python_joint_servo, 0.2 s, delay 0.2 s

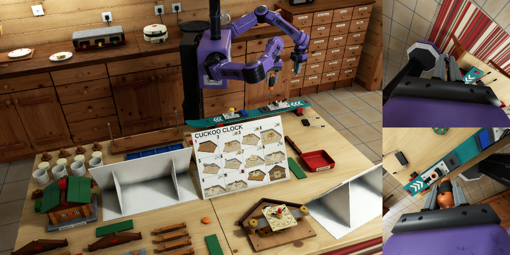R joints 110 48 85 125 70 113 128, 364 -129 230, -1 -3 -100, -100 -3 1, 33. L joints 117 29 56 88 -39 -87 -62, 535 141 168, 0 0 -100, 70 -71 0, 12. Torso joints 736. Base. Camera 246 -1825 1078, -17 80 -57, 98 17 -6
right.servo_j([1.920, 0.837, 1.477, 2.183, 1.223, 1.967, 2.235])
right.gripper.move(0.033)
left.servo_j([2.040, 0.503, 0.984, 1.540, -0.684, -1.515, -1.075])
left.gripper.move(0.012)
torso.move(0.736)
base.move(0.000, 0.000, 0.000)

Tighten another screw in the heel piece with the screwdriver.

right.servo_j([1.921, 0.835, 1.495, 2.175, 1.224, 1.990, 2.257])
right.gripper.move(0.000)
left.servo_j([2.040, 0.504, 0.984, 1.542, -0.685, -1.514, -1.075])
left.gripper.move(0.000)
